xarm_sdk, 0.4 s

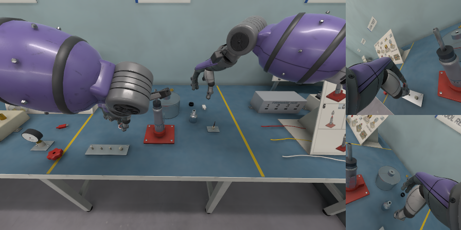R 646 -108 164, 0 0 -100, 87 49 0, 62, tips 15 8 125, 24 85 126, 6 85 126, -10 40 66. L 500 162 131, 7 17 -98, -73 -66 -17, 7, tips 15 -29 124, 16 -58 126, 7 -45 65, -10 -42 58. Base. Head 0 40. Camera 203 0 417, 77 0 -64, 0 -100 0
right.set_servo_cartesian([646.1, -107.9, 164.1, 179.8, -0.1, 119.1])
right.set_gripper_position(549)
right.move_thumb(15.2, 8.0, 124.8)
right.move_index(23.8, 84.9, 125.7)
right.move_middle(5.9, 85.0, 125.6)
right.move_ring(-10.0, 40.3, 65.8)
left.set_servo_cartesian([500.2, 161.7, 131.0, -170.2, 4.3, -47.0])
left.set_gripper_position(65)
left.move_thumb(14.8, -29.2, 124.4)
left.move_index(15.7, -58.1, 125.7)
left.move_middle(6.7, -45.0, 64.9)
left.move_ring(-9.7, -41.5, 57.6)
base.move(0.0, 0.0, 0.0)
head.move(0.1, 40.1)

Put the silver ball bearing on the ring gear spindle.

right.set_servo_cartesian([646.2, -107.7, 164.2, 179.8, -0.1, 119.1])
right.set_gripper_position(547)
right.move_thumb(15.3, 7.6, 124.8)
right.move_index(23.8, 85.1, 125.7)
right.move_ring(-10.0, 40.5, 65.7)
left.set_servo_cartesian([514.2, 138.4, 165.2, -166.9, 10.7, -63.4])
left.set_gripper_position(0)
left.move_thumb(15.4, -36.7, 122.6)
left.move_index(16.7, -50.2, 123.4)
left.move_middle(6.7, -45.0, 64.8)
left.move_ring(-9.7, -41.2, 58.0)
base.move(-0.2, -0.2, 0.0)
head.move(0.0, 40.0)
